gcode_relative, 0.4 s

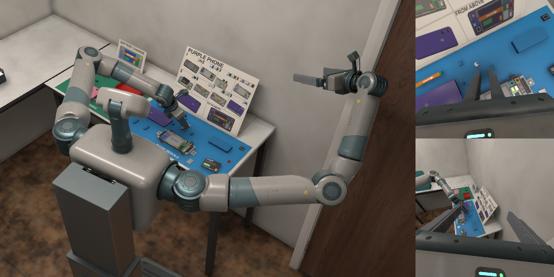R 591 -429 593, 44 78 -44, 83 -54 -13, 128. L 645 99 53, 37 -21 -90, -47 -88 1, 20. Base. Camera -727 -650 1537, 64 29 -71, 46 -89 5

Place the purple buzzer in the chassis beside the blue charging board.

T2 G91 G1 X11.1 Y12.6 Z-14.0 A0.1 B0.3 C11.5 S20.1
